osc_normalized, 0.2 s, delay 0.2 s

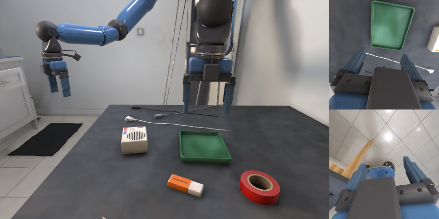R 683 -216 55, 0 0 -100, 0 -100 0, 94. L 587 377 91, -1 0 -100, 51 -86 0, 90. Camera 999 553 252, -75 -56 -36, -60 80 1

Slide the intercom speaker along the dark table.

[0.000, 0.000, 0.000, 0.000, 0.000, 0.000, -1.00, 0.202, -0.208, 0.006, -0.010, 0.008, 0.127, -0.83]
